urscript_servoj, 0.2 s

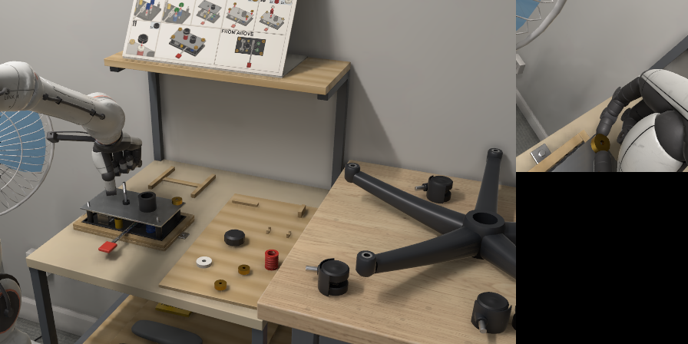R joints -7 2 118 26 30 -56, 604 144 59, 5 3 -100, 87 48 5, 8, tips 18 45 155, 30 84 158, 9 63 99, -14 59 88, -31 57 79. Torso joints 342. Base. Camera -494 -786 785, 81 39 -44, 43 -90 1
servoj([-0.1244, 0.0413, 2.0533, 0.4527, 0.5211, -0.9695])
rq_move(240)
set_thumb([0.018, 0.045, 0.155])
set_index([0.030, 0.084, 0.158])
set_middle([0.009, 0.063, 0.099])
set_ring([-0.014, 0.059, 0.088])
set_little([-0.031, 0.057, 0.079])
set_torso([0.342])
set_base([0.000, 0.000, 0.0000])

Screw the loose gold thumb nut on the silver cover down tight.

servoj([-0.1249, 0.0411, 2.0544, 0.4529, 0.5204, -0.9683])
rq_move(255)
set_thumb([0.027, 0.051, 0.152])
set_index([0.027, 0.079, 0.155])
set_middle([0.009, 0.063, 0.098])
set_ring([-0.014, 0.059, 0.087])
set_little([-0.030, 0.057, 0.079])
set_base([0.000, 0.000, 0.0001])
